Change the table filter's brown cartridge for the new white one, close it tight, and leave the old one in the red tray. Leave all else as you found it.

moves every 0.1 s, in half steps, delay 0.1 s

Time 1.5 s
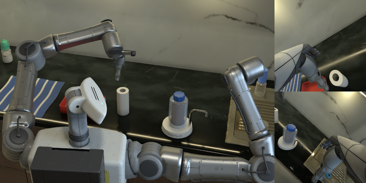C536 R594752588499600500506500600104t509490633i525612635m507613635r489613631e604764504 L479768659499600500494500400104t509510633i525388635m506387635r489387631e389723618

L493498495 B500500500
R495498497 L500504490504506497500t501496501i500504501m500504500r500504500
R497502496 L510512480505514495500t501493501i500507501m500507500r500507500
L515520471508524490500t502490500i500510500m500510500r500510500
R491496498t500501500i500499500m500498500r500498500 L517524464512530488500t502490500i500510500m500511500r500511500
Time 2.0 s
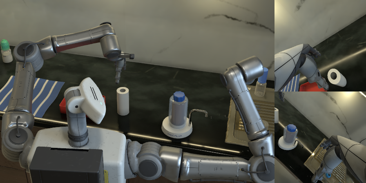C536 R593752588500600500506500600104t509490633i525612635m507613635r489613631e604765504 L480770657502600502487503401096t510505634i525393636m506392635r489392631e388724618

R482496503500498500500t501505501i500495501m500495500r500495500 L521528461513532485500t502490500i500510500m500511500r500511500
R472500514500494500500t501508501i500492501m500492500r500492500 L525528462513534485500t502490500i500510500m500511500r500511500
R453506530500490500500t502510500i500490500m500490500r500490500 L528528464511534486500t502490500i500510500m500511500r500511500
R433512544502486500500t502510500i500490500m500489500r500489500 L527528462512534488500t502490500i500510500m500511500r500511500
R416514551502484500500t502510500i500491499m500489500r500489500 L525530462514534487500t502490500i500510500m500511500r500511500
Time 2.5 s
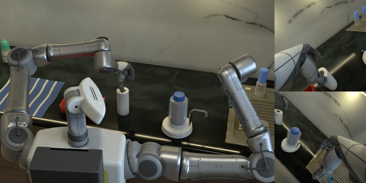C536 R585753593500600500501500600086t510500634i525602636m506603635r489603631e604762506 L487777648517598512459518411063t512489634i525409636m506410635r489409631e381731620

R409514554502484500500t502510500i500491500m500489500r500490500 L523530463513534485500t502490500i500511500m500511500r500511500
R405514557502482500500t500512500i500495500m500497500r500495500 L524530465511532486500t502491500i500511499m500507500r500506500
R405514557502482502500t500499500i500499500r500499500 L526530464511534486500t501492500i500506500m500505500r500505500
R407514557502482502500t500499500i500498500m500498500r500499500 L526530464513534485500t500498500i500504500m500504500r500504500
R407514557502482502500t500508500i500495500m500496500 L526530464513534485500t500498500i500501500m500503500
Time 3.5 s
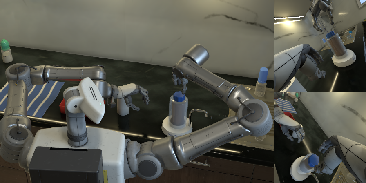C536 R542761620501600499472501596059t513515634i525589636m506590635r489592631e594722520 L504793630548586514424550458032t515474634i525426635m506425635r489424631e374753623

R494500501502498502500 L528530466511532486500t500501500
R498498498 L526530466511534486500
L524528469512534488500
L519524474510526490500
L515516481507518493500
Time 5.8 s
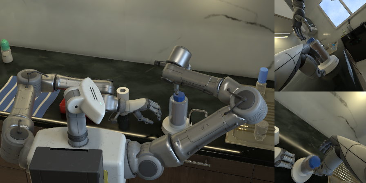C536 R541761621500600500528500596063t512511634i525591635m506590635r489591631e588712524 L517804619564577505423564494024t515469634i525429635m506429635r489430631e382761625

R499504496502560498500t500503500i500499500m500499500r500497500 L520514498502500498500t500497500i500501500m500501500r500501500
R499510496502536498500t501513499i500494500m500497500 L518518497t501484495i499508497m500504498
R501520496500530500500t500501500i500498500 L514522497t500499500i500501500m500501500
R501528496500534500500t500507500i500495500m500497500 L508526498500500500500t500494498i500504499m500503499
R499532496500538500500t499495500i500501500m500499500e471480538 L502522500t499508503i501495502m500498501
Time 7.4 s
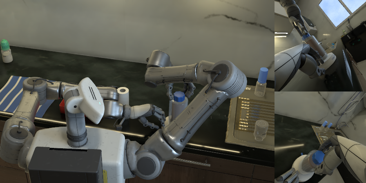C536 R542771620500600500589499545054t513516634i525586635m506586635r489587631e572698540 L522811619565575505425566495017t516466635i525434635m506432635r489433631e388771625

R502500500500494500500t501504500i500495500m500495500r500495500 Lm500502501
R500498498500494500500i500495500m500495500r500495500 Lm500502501
R500498498500494500500t500503500i501500500m500498500r500495500
R500498498500494500500t500503501m500500499r500495500
R498498498500490500500t500508499i500494499m500497499r500495500
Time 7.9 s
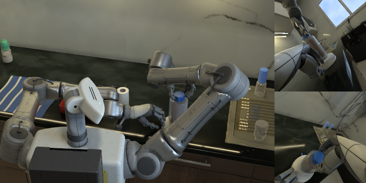C536 R543772620500600500587500550043t514521634i525581636m506580636r489579631e574699538 L523811619565575505425566495016t516466635i525434635m506433635r489433631e388771625

R498498500500476500500t502525493i498483496m500491497
R500500500500458500500t504541485i497474493m500485496
R500498498500428502500t505544482i498472492m500484495
R500498500500400502500t505544482i498471492m500484496
R500498500500388502500t505543482i498471491m500483495r500499500 Lm500503501
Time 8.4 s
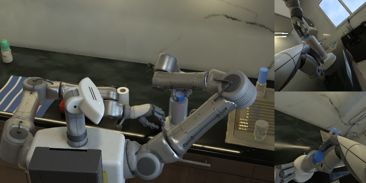C536 R543772620500600500566500575039t514525634i524580635m506579635r489574631e583707532 L523811619565575505425566495017t516466635i525434635m506433635r489433631e388771625

R500498498500386500500t504543482
R498500498500388500500t504543482
R498500498500390502500t504543482
R498500498498396502500t504543482
R498500498498400500500t504543482e488478521
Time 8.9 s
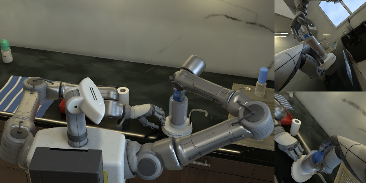C536 R543771620501600500470500595039t514525634i525580635m505579635r489573631e596726520 L523811619565575506425566495016t516466635i525434635m506434635r489433631e387771625

R498500498500400500500t504543481
R498500498498398500500t504544481e469458561 Lm500502501
R496498499500416500500t501526493i499484497m501491498
R494498499t500502500i500498500m500499500
R495500497498494500500t500501500i500501500m500501500r500501500
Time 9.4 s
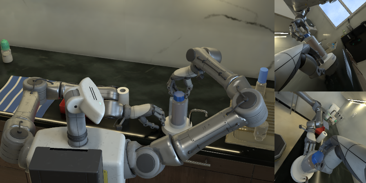C536 R543771621500600501407500538039t514524634i525579635m505579635r489573631e591718530 L523811619566575505425566495016t516466635i525434635m507433636r489433631e387771625

R495500497498506500500t500501500i500502500m499502500 L502512498m500502500
R497500496498508498500t500502500i500502500m500502500r500502500
R497500496500508498500t500502499i500502500m500502500r500502500
R500500498500526498500t500499499i500505500m500505500r500505500
R502500498498564498500t499494499i500508500m500508500r500511500
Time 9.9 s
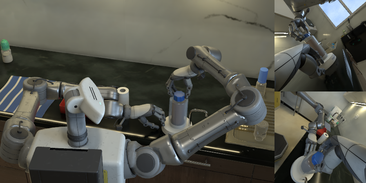C536 R543771621500600501408500538045t513520634i525581635m505581635r489575631e591718530 L523811619565575505425566495017t516466635i525434635m507433635r489433631e387771625

R499500496500592498500t499493500m501506500r500511500
R497498496502602500500t499496500i500503500m501502500
R496496499504604501500i500499500m501499500
R496498499504606499500t500501500i500498500
R496498499502606500500t500501500
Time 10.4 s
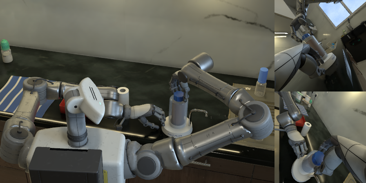C536 R543771620500600499461501592057t513514634i525588635m506587636r489587631e596726521 L523811619565576505425566495017t516466635i525434635m507433635r489433631e387771625

R496498501502608500500e470450536
R498498500502608498500 Lm500503501
R498498500502608498500
R498496500502608498500e420408573
R498496500501608496500
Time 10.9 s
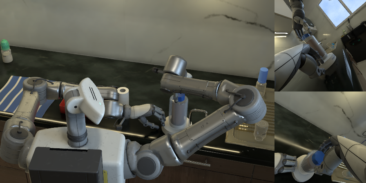C536 R543772620498600499555501584056t513515634i525587635m506587636r489587631e587712530 L523811619565575505425566495016t516466635i525434635m507433635r489433631e388771625

R498496500499608496500t500503500i500497500m500497500r500497500e406428582
R500496500499608496500t501505500i500495500m500495500r500495500e412452584 Lm500503500
R500498498500596498500i500495500m500495500r500495500
R500498498500560498500t501504500i500495500m500495500r500495500
R500496498499526496500t501503500i500495500m500495500r500495500
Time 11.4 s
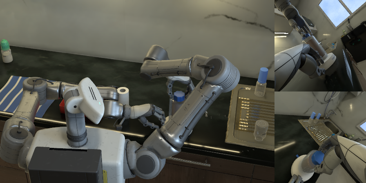C536 R543772621499600500599501511049t513518634i525583636m506583635r489583631e566697548 L523811619565575505425566495017t516466635i525434635m507433636r489433631e388771625

R500496498500510498500t500503501i499500500e491502516 Lm499504500
R500498500500494498500t500503501m500500499
R500498500500450498500t500501500i499497499m500498499r500499500
R500498498500408500500t501519496i499487498m500493498r500496500e575540447 Lm500504500
R501498496500388502500t503533489i499479495m500487497
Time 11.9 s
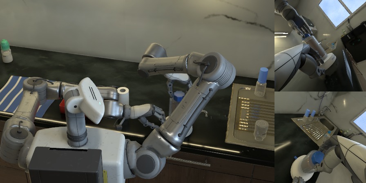C536 R543771621500600500600500506044t514521635i524582636m506581635r489578631e566697549 L523811618565575505425566495017t516466635i525434635m506433636r489433631e388771625

R500498498502386502500t503536487i498477494m500486496
R498498498502386500500t503534489r500498500
R498498498502386500500t502529491i498480495m500488497r500498500
R498498498500386502500t502525493i499482496m500490498
R498498498500386502500t501520495i499485497m500491498
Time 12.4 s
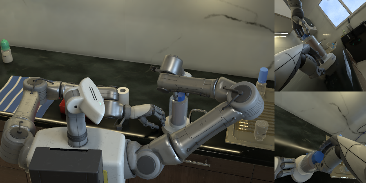C536 R543771620501600500546500589039t514524634i524580635m506579635r489573631e589715529 L523811619565576505425566495016t516466635i525434635m506433635r489433631e388771625

R498500498500390502500t500515496i499488498m500492498
R498500498500392502500t500511498i499490499m501494499
R498500498498394502500t500509498i500492499
R498500498498396500500t500513498i500491499m501493499e487478527
R497500496498396500500t500514497i499490498
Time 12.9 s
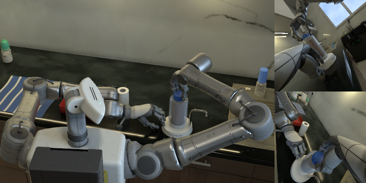C536 R543771621501600500457500590040t514523634i525579636m506579635r489572631e596726521 L523811619565575505425566495016t516466635i525434635m506433635r489433631e387771625

R497500496498396500500t500513498i499492499m500494499 Lm500504500
R495498497500432502500t500505499i500497499m500498499
R495498497500480502500t500500499i500501500m500501500
R497498496498504500500t500501500m500502500r500501500
Rt500501500i500502500m500502500r500502500
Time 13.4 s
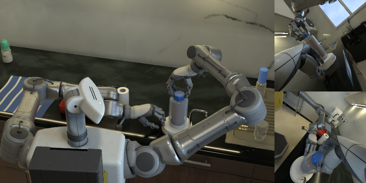C536 R543771621499600501407499536042t514520634i525579635m506578635r489572631e591719531 L523811619565575505425566495016t516466635i525434635m506433635r489433631e388771625

R498500498t500501500i500502500m500502500
Rt500499500i500503500m500503500r500503500
Rt499496500i500506500m500506500r500507500
Rt499495500r500511500
Rr500511500
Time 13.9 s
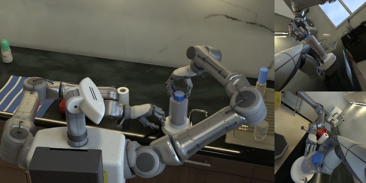C536 R543771620499600500407500537049t513518634i525583636m507583636r489576631e591719531 L523811619565575505425566495016t516466635i525434635m506433635r489433631e388771625

R500498500500504500500t500499500
R502498500500538498500r500503500
R502500498500578498500 Lm501504499
R499500496502600500500
R497500496502604500500 Lm500504499
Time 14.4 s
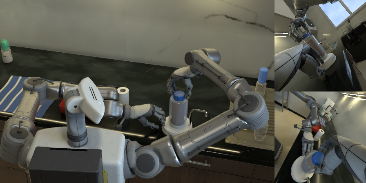C536 R543771621501600499421501562055t513515634i525586635m506586636r489587631e593722526 L523811619565575505425566495016t516466635i525434635m507433635r489433631e388771625

R496498499502604500500
R496498499502606500500
R496500499504608499500
R498498498504610499500e468448543 Lm500505500
R498498500502610498500
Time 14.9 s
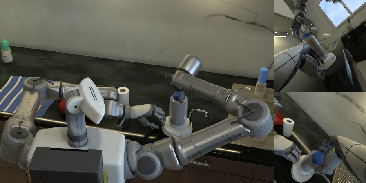C536 R543771620499600499506501600055t513515634i525586635m506586636r489587631e595723523 L523811619565576505425566495017t516466635i525434635m507433635r489433631e388771625

R498500500500610498500e433418576
R498498500500610498500
R500500498500610498500t500501500i500499500m500499500r500499500
R500498498499608496500t501505500i500496500m500495500r500496500
R498498498499608496500i500495500r500495500e405444578
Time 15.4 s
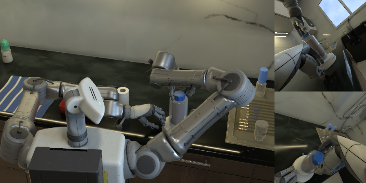C536 R543771621498600500583501556055t513515634i525586635m506586636r489587631e578704540 L523811619565575505425566495017t516466635i525434635m507433635r489433631e388771625

R498498498498580498500t501505500i500495500m500494500r500495500 Lm499506500
R498498498498540498500t501504500i500495500m500494500r500495500
R502498498498516498500t501504500i500495500r500495500
Rt501504500i499500500m500499499
R500500498500472500500t501511498i499494499m500497499r500495500 Lm500505499
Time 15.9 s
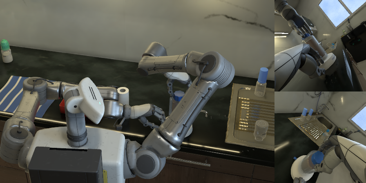C536 R543771621500600500600500491043t514521634i525580636m507579636r489579631e563695551 L523811618565575505425566495016t516466635i525434635m506433636r489433631e388771625

R500500498500426500500t502527493i498486497m500492497e561532460
R502498498500396500500t503536488i499478494m500488496
R502498498500386500500t503532490i499480495
R500498498502386500500t503531491m500488497r500498500
R500498498502386502500t502527492i498483496m499489497
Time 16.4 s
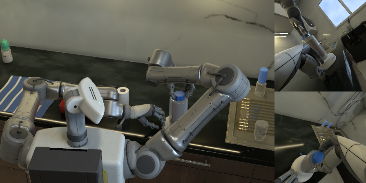C536 R543771621500600499584500554039t514524634i526579635m507579635r489574631e578704539 L523811619565575505425566495016t516466635i525434635m506433636r489433631e388771625

R500498498500386502500t501523494i498486497m499491498 Lm500506499
R500498498500386502500t501518496i498488498m500492499
R500498498500386502500t500514497i499490498m500494499
R500500498502388502500t500512498i499491499
R500500500500392502500t500509499i499492499m500495499 Lm500505499
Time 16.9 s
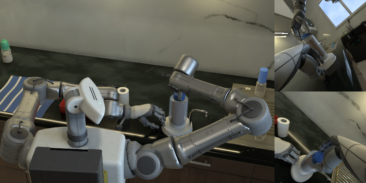C536 R543771620501600499496501600040t514523634i525580636m506580636r489573631e595724522 L523811619565575505425566495016t516466635i525434635m506433635r489433631e388771625

R500500498500396502500t500509499i499493499m500494499
R500500498498396502500t500510498e483472536
R500500498498394500500t500510498m500495499
R498500498500408502500t500506499i500495499m500497499
R496498499500452502500t500501500i500499500m500499500
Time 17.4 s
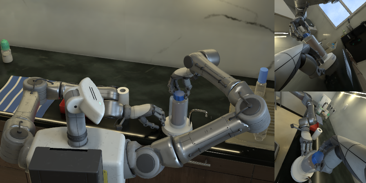C536 R543771621501600500421501561041t514523634i525580636m506580636r489573631e593721527 L523811619565575505425566495017t516466635i525434635m507433635r489433631e388771625

R498498498498490502500t500499500i500501500m500501500r500501500
R500500498498506500500
R500500498498522500500i500501500m500501500r500502500
R500500498500560498500t500499500i500501500m500501500r500502500
R500500498500590498500t499496500i500505500m500505500r500505500 Lm499506499
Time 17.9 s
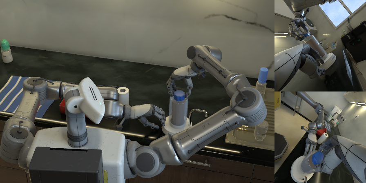C536 R543771621500600500409500541044t514521634i525581636m506581636r489574631e591719530 L523811619565575505425566495016t516466635i525434635m507433635r489433631e388771625

R497498496502602500500t499494500i500507500m500507500r500510500
R496496499502604502500r500511500
R496496499504606501500t500498500i500502500m500502500 Lm500506499
R496498501504608499500i500499500
R496498501502608498500e476458535
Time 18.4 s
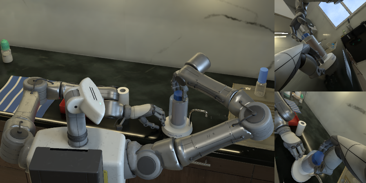C536 R543771620500600499475501597057t513515634i525588636m506588636r489585631e596726521 L523811618565575505425566495016t516466635i525434635m506433635r489433631e388770625

R496498501502608498500m501499500
R498500500502610498500
R500498500502610498500 Lm500506499
R498496500500608498500
R498498498500608498500t500502500i500497500m500497500r500498500e407424579
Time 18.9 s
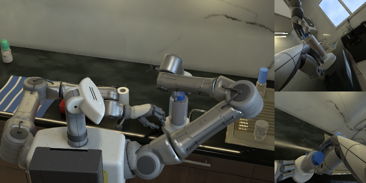C536 R543771621499600500568500573055t513515634i525587636m507587636r489586631e585710533 L523811618565575505425566495016t516466635i525434635m506433635r489433631e388770625

R498498498500610498500t501505500i500494500m500494500r500495500
R498498498498600498500 Lm500506499
R498498498498568498500t501505500i500494500m500494500r500495500e441476552
R498498498498534498500t501504500i500495500m500495500r500495500
Rt501504500i500498499m500498499 Lm500507499
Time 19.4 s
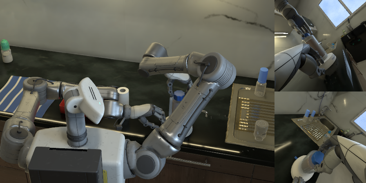C536 R543771621500600501600501494045t514520634i525581636m507581636r489581631e564696550 L523811619565575505425566495017t516466635i525434635m506433635r489433631e388771625

Rt500508498i499494498m499496498r500495500
Rt502523494i498487497m499493497r500495500
Rt503534489i498480495m499489496
R500498498500490500500t503532490m500489497
R500498498500450500500t503531491i498480495r500499500
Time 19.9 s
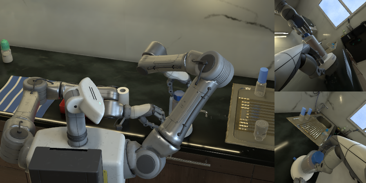C536 R543771621500600500599500489040t514523634i525579635m506579635r489574631e563695551 L523811619565575505425566495016t516466635i525434635m507433636r489433631e388771625

R502498498500410500500t502529492i498481496r500499500e574540449
R502498498500390500500t502526493i498482496
R502498498500386500500t501522495i498485497m500491498
R500498498500386502500t501518496i498488498m500493499
R500498498500386502500t500514497i499490498m500494499
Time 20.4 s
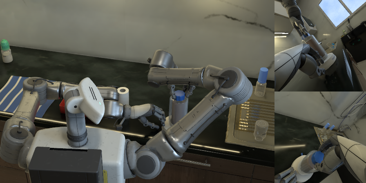C536 R543770621501600499579500561040t514523634i525579635m506579635r489572631e580706537 L523811619565575505425566495016t516466635i525434635m507433636r489433631e388771625

R500498498502386502500t500511498i499491499m500495499
R500498498502388502500t499509499i499492499
R500498498500390502500t499510499
R500500498500392502500t499510498
R500500498500394502500t499510498
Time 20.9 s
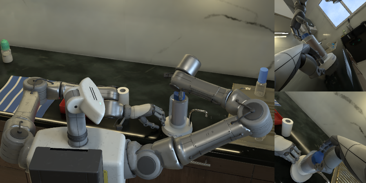C536 R543770621501600500488500599041t514522634i525579636m506579636r489572631e596725521 L523811619565575505425566495016t516466635i525434635m507433635r489433631e388771625

R500500498498396502500t499510498e489480525
R500500498498394500500t499510498 Lm500506498
R498498498498394500500t499510498
R498498498498426502500t500504499i500496499m500498499
Rt500499500i500501500m500501500
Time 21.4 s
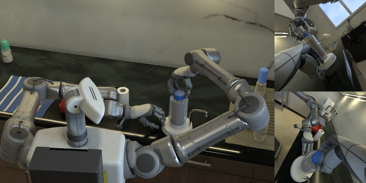C536 R543770621501600501411501546041t514523634i525580636m506579636r489572631e592720528 L523811619565575505425566495016t516466635i525434635m507433635r489433631e388771625

R499498496498500500500r500501500 Lm499507499
R497498496498508500500i500501500m500501500
R498500498498538500500t500499500i500501500m500501500r500502500
R500500500500578498500t500498500i500502500m500502500r500503500
R500498498502600500500t499495500i500505500m500505500r500507500
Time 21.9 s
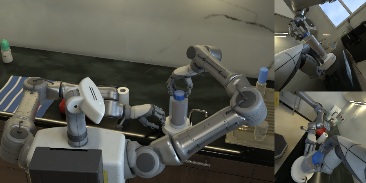C536 R543770621500600500411500545045t514521634i525581636m506581636r489573631e592719529 L523811619565575505425566495016t516466635i525434635m506433635r489433631e388771625

R497496496502602502500t499495500i500505500m500505500r500511500
R496498499502604502500r500511500
R496498499502606500500i500501500r500507500
R496498499504608499500m500500499e486476521
R496498501502608500500
